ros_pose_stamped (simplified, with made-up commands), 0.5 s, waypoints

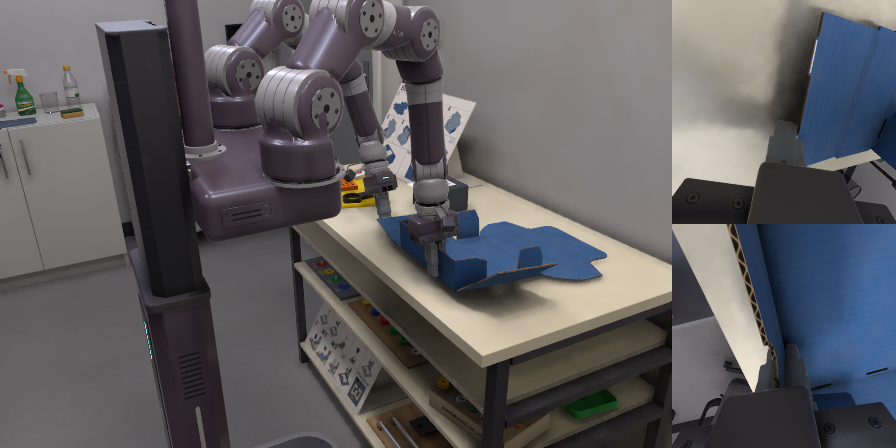R 390 -76 45, 5 -8 -100, 100 -4 6, 7. L 441 241 31, -1 -39 -92, -4 -92 39, 0. Base. Camera -245 -1011 635, 37 84 -39, 91 -41 -4
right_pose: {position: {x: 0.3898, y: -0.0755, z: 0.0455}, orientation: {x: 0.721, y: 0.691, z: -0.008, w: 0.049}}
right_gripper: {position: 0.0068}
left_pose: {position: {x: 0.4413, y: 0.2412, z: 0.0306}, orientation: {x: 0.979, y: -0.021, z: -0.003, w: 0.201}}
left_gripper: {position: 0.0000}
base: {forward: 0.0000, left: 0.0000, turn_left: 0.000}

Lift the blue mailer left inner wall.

right_pose: {position: {x: 0.3899, y: -0.0738, z: 0.0199}, orientation: {x: 0.721, y: 0.692, z: -0.005, w: 0.048}}
right_gripper: {position: 0.0000}
left_pose: {position: {x: 0.4391, y: 0.2021, z: 0.0925}, orientation: {x: 0.981, y: -0.020, z: -0.004, w: 0.195}}
